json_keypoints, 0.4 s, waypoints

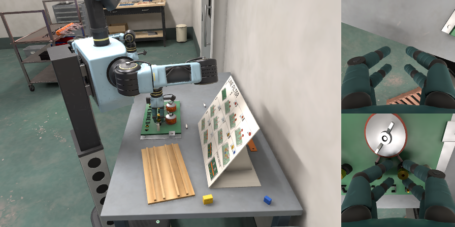R 255 -21 47, 0 0 -100, -48 -88 0, 15, tips 19 -16 131, 19 15 131, -19 15 131, -19 -16 131. L 299 402 149, 0 0 -100, -16 -99 0, 25, tips 19 20 131, 19 -20 131, -19 -20 131, -19 20 131. Base. Camera -151 -980 713, 38 76 -53, 88 -47 -6
{"right": {"points": [254.2, -20.6, 167.4, 262.9, -5.8, 47.4, 246.1, -36.4, 47.5], "thumb": [18.6, -15.7, 130.9], "index": [18.6, 15.4, 130.9], "middle": [-18.6, 15.4, 131.1], "ring": [-18.6, -15.7, 130.8]}, "left": {"points": [299.6, 401.9, 268.9, 295.5, 380.1, 148.9, 302.6, 424.1, 148.9], "thumb": [18.6, 20.4, 131.4], "index": [18.6, -20.4, 131.0], "middle": [-18.6, -20.1, 131.1], "ring": [-18.6, 20.0, 130.8]}, "base": [0.0, 0.0, 0.000]}

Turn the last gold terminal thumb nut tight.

{"right": {"points": [218.7, -20.9, 166.7, 227.5, -6.2, 46.7, 210.7, -36.8, 46.8], "thumb": [18.5, -15.3, 131.0], "index": [18.6, 15.0, 130.6], "middle": [-18.6, 15.9, 131.0], "ring": [-18.6, -16.0, 130.9]}, "left": {"points": [299.1, 403.3, 268.5, 295.0, 381.5, 148.5, 302.1, 425.5, 148.5], "index": [18.6, -20.2, 131.0], "middle": [-18.6, -19.8, 130.3], "ring": [-18.6, 19.7, 130.7]}, "base": [0.1, -0.1, 0.000]}
